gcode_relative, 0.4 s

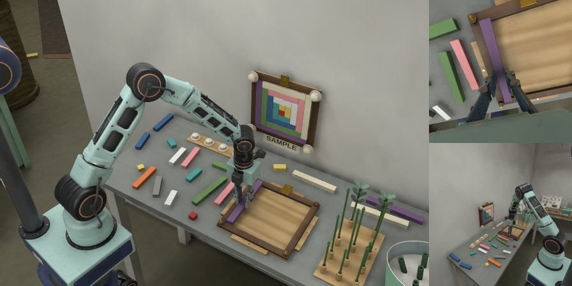R 491 -199 50, 3 1 -100, 18 -98 0, 23. Base. Camera -318 -863 1205, 54 53 -65, 68 -73 -3

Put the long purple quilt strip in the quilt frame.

G91 G1 X-1.9 Y0.3 Z-4.1 A-0.5 B1.5 C0.0 S14.0
